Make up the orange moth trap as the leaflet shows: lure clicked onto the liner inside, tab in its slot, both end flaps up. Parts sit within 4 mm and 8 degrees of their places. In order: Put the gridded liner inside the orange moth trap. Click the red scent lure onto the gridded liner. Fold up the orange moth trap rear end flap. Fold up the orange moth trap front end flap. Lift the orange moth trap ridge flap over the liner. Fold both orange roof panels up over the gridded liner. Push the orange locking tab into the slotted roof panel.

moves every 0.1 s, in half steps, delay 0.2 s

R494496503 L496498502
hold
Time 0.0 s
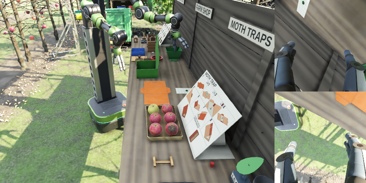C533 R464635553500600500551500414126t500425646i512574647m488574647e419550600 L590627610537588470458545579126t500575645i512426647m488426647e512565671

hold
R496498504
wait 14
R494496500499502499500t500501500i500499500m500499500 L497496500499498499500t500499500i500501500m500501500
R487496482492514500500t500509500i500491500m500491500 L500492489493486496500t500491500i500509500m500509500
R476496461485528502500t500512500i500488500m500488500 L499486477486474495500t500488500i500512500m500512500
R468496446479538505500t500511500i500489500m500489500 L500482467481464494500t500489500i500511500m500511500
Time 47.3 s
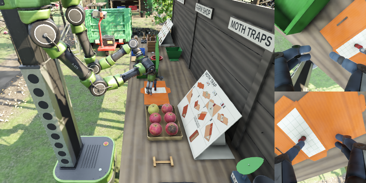C533 R526674529501600501455502411081t500449646i512548646m488547646e442630472 L506662570501600507568505427043t500531629i512470631m488470631e417641563

R500480503
R499472501
R497474500t500500499
hold
Rt500499498
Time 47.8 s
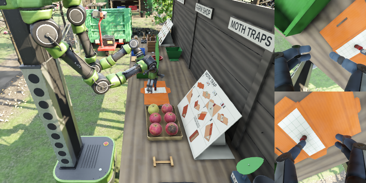C533 R526671530498600497455496411079t500452647i512548646m488547646e444628474 L507662570500600507568505427043t500531629i512470631m488470631e417641563

R499496499
hold
hold
R506506467501500499500
R512512437506500497500
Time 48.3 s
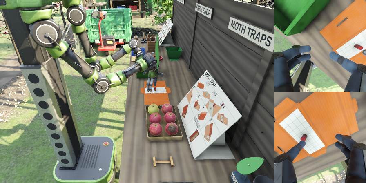C533 R526670530498600496455496411080t500451645i512548646m488547646e445628474 L507662570500600507568505427043t500531629i512470631m488470631e417641563

R514522417
R514530423507500495500
R508540447
R503546473
R498542490
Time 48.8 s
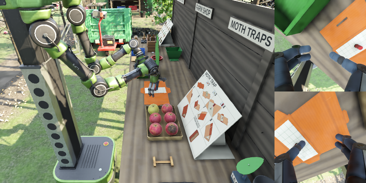C533 R529674517500600500455500411080t500451645i512548646m488547646e442631467 L506662570500600507568505427043t500531629i512470631m488470631e417641563

R500532497500500500500
R499522499
R497516500
R488510508
R478510518i500499501m500500501
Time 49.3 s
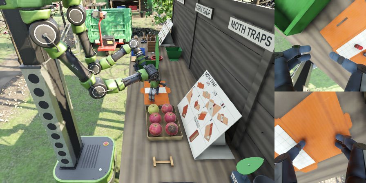C533 R529681516500600500455500411081t500451645i512549646m488548646e442631467 L506662570500600507568505427043t500531629i512470631m488470631e417641563

R462510533
R449510543
R448510544i500498501
R453510539m500498501
R468504525i500498501
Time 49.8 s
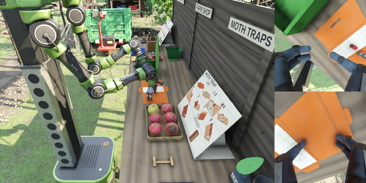C533 R524681522500600499455499411081t500451645i512549646m488550646e438633468 L506662570500600507568505427043t500531629i512470631m488470631e417641563

R481494512m500497501
R492482503
R494466500i500498500
R496450499i500500499m500500499
R496442499 L496498499
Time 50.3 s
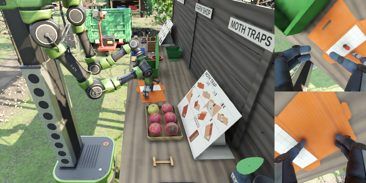C533 R520679525500600500455500411079t500451645i512547647m488547647e436633469 L507662570500600507568505427043t500531629i512470631m488470631e417641563

R499456499
R499474499i500501500m500501500
R499492499
hold
hold
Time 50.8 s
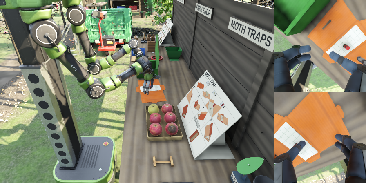C533 R520671525500600500455500411080t500451645i512548647m488548646e437633469 L506662570500600507568505427043t500531629i512470631m488470631e417641563

R510498507500490489500t500505500i500496500m500495500 L504518490496512499500
R520498513501480479500t500512489i500488489m500488489 L511540483493524499500
R530498520500472470500t500512488m500488488 L515556475490534499500
R533500520500468467500t500512486i500488486m500488486 L517560475487536499500
R533500520500468465500t500502500i500499500m500499500 L517562475487538499500
R535500518500468465500t500504499i500497499m500498500 L516558477487534499500
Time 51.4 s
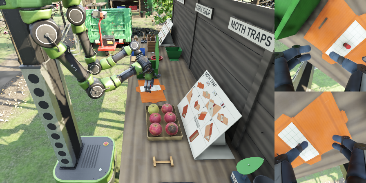C533 R524671527512599501465505406056t500463636i512536637m488535637e437633469 L508669567501600503558502419043t500531629i512470631m488470631e418641563

R535498518500470465500t500500499i500501500m500501500 L509542481491524498500
R535498518499470466500t500503497i500498497m500498497
R535498518499468466500t500504498i500497498m500497498
R533500520499468466500t500505498i500496498m500496498 L500500497500502500500
R535500518502468466500t500500497i500499497m500499497
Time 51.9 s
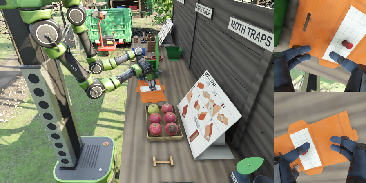C533 R532671532535594505489510401048t500467632i512533634m488532634e436633469 L511678564502600496542496409043t500531629i512470631m488470631e420641563

R535500518502468466500t500497500i500502500m500502500
R536500517502468466500t500498499i500500499m500500499 L499498499
R535498518500468465500i500499499
R535500521500470465500t500501499
R538502527499470466500
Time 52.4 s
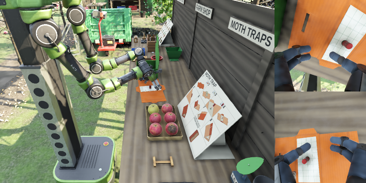C533 R541671537556581517517509402045t500468630i512531632m488531632e437633469 L511678563502600496541496409043t500531629i512470631m488470631e420641564

R544506541499472469500
R548510558500474473500
R544514576501482482500
R537516583
R522512564500496494500
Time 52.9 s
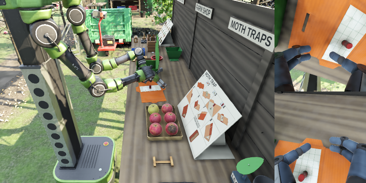C533 R549672545567569528536503407044t500469630i512530631m488530631e443629473 L511678563502600496541496409043t500531629i512470631m488470631e420641564

hold
R502500510
hold
hold
hold
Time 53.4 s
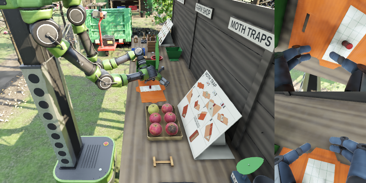C533 R554674555568567530539502408044t500469630i512530631m488530631e449624478 L511678564502600496541496409043t500531629i512470631m488470631e420641564

hold
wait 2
R497498497 L499508499
R497502497 L499520499
R497518500 L497528500500498500500
R499536501500498500500 L497530500
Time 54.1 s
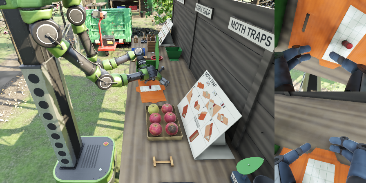C533 R554674555568567530539502408044t500469630i512530631m488530631e449624478 L511679563502600496541496409043t500531629i512470631m488470631e420641564

R499542501 L497526500
R497538500 L496522499
R494522497 L494518497
R489512498 L493518496
R484502496 L491522498
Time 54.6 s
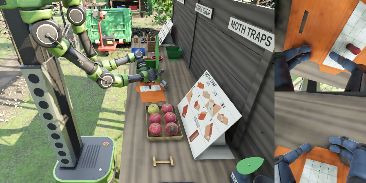C533 R554681556568567531540502408044t500469630i512530631m488530631e451622479 L511685564502600496542496409043t500531629i512470631m488470630e419641563

R483502498m500500499 L490526496t500501501
R489500498
R491500498 L491526498i500499502
R494498497m500498498 Lt500501502m500499502
R494496497m500497498 Lt500501503m500499503
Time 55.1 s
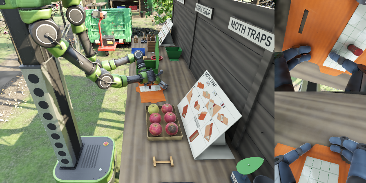C533 R552682556568566531540502408045t500469630i512530631m488532632e449623479 L511685564503600496542495409043t500531628i512471629m488470629e418641563

R494492497 Li500499503
R493490499m500496498
R491488498499502504500m500496497 Lt500501504m500499504
R490488499498502509500m500495497 Li500498504
R487490499496502513500 Lm500498504
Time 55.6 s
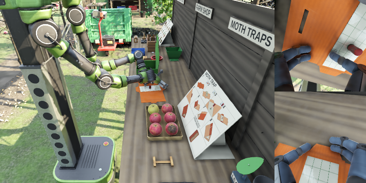C533 R551680555568566531540502408045t500469630i512530631m488532632e449624478 L511685564503600496542495409043t500531628i512471629m488470629e418641563

R486494501494500516500m500495496 Lt500502503
R483496501494500519500m500494496
R482498499494500519500
R486494498499502507500m500493496
R496490499504502493500 Lt500503503i500497503
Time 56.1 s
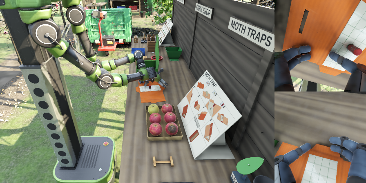C533 R550678556562573529540502408045t500469630i512530631m488532631e450623479 L511685564503600496541495409043t500530629i512471630m488470630e419641563

R513500501508502483500m500493498
R531510502509502481500m500498500
R533526500m500503503 Lm500497504
R523532499503500494500 Lt500503503
R504524498500500497500m500503502
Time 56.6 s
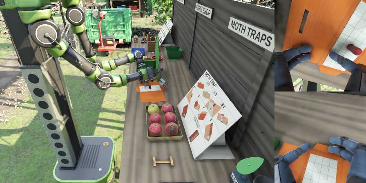C533 R552678556566568531540503408042t500469630i512530631m488526628e450623479 L511685564503600496542495409043t500530630i512471630m488471630e419641563

R490512499 Li500496503
R484500499m500501500 Lt500504503
R482494499
R480492498 Lm500496504
R477492498
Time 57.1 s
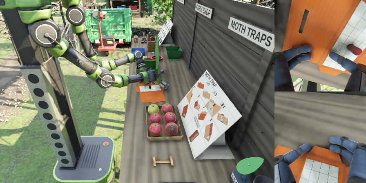C533 R553680556568566531540502408045t500469630i512530631m488531632e450623479 L511685564503600496542495409043t500530630i512471631m488471630e419641563

R477496498498500509500
R474500498495502514500m500497498 Li500495503
R476504497492502523500 Lt500505502
R476506497490502529500
R480502498488502530500m500497499
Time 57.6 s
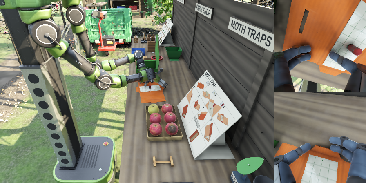C533 R549679555565570530540502408045t500469630i512530631m488531631e448624478 L511685564503600496541495409043t500530630i512471631m488470630e419641563

R482504499488500530500 Lm500495504
R482508499488500530500
R484510499488500530500 Li500494503
R487508499491502522500 Lt500505503
R493504499496502510500 Lm500494504
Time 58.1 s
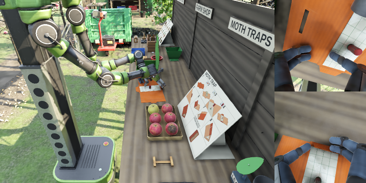C533 R545680555549584524540503408044t500469630i512530631m488530630e453620481 L511685564503600496542495409043t500531629i512471631m488471630e419641563

R500496500502500491500
R511486500512500475500 Li500493503
R524470500514500464500
R535460500516500463500
R531464502510500471500
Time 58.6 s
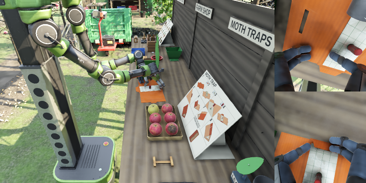C533 R545679555552582525539503408044t500469630i512530631m488529630e451622480 L511685564503600496542495409043t500531629i512471631m488470630e419641563

R518480501506500484500m500501501 Lm500494503
Lt500506503
hold
Rm500501500 Li500493503m500493504
R500500500
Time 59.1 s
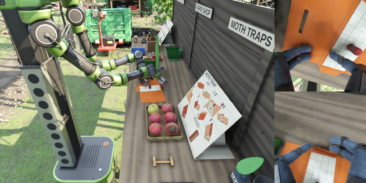C533 R550674555562573529540503408044t500469630i512530631m488529631e449624479 L511685564503600496542495409043t500530629i512470630m488470630e419641563

hold
hold
R501502501 Lt500507503
Li500492503
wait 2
R477492465495508509500
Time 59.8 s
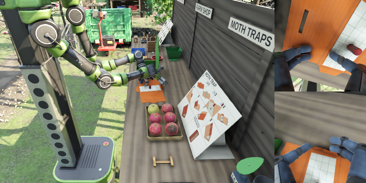C533 R550674555562573529540503408044t500469630i512530631m488530631e449623479 L511685564503600496542495409043t500530629i512470630m488470630e419641563

R452486431491514519500
R433480402487520526500
R427478394486522530500
R420480401483522533500 Lt500508503
R413486414483522536500 Lm500492504
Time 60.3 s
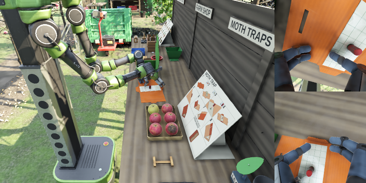C533 R541672542555582519531501405044t500469630i512530631m488530631e441630472 L511685564503600496542495409043t500530629i512470630m488470630e419641563

R402494444483522539500 Lt500508504m500492505
R393502472485520540500
R387506493483520542500
R384510502483518542500 Li500493503
R387516510486518542500 Lt500504503
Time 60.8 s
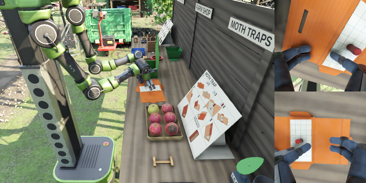C533 R520671530533595503517497401044t500469630i512530631m488530631e432635468 L511685563503600496542495409047t500533630i512469631m488469631e419641563

R392524517487516540500 Li500494503
R403540528489514536500 Lt500501502m500494504
R419550537491510530500 Li500495503
R446554532494508521500 Lt500500502
R470550521 Lt500499502
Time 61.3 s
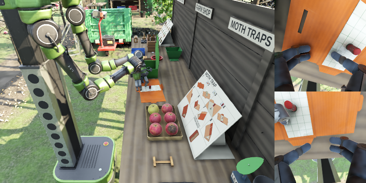C533 R498677533506599491507491401044t500469630i512530631m488530631e428636470 L511684563503600496542495409049t500535631i512469631m488469631e419641563

R488538510 Lt500498501i500496503
R497528503 Lm500495504
R504516501 Lt500497501
R510508501 Lt500496501
R514504499 Li500497503
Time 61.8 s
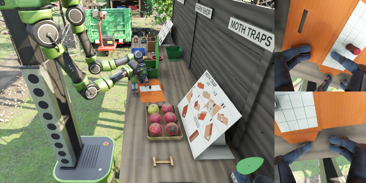C533 R494684536501599490506490401044t500469629i512530631m488530631e427636471 L511684563503600496542495409049t500535631i512468631m488469631e419641563

R514504499 Lt500495500i500497502
R511500500 Li500498502m500496504
R511498500t500499501 Lt500494500
R511496500
R511492500t500498501 Lm500495504
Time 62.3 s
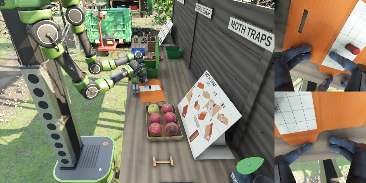C533 R495684536501600490507490401043t500470629i512530631m488530631e429635471 L511685563503600496542495409043t500530629i512469631m488470631e419641563

R513490501
R513488501 Lt500500501
R514486502 Li500498503
R516486504
R519488504 Lt500501501
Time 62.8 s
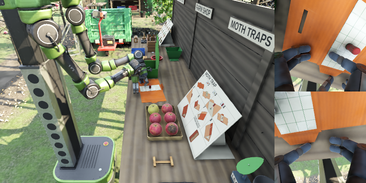C533 R495683536500599490507490401044t500469630i512530631m488530631e429635472 L511685564503600496542495409043t500529629i512469631m488470631e419641563

R520490502 Li500498502
R523492502
R521496501500502500500 Lt500502501
R517498502t500500499 Lt500503502m500494504
R516498501t500501500
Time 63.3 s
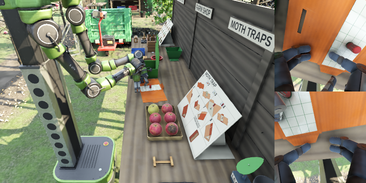C533 R499681536501599490506490401045t500468630i512530631m488530631e431634473 L511685564502600497542496409042t500529629i512470630m488471630e419641563

R516500501 Lt500503502i500498503
R516502501 Lt500504502
R516504501 Lm500493504
R516506501
R516508501 Lt500504503i500498503
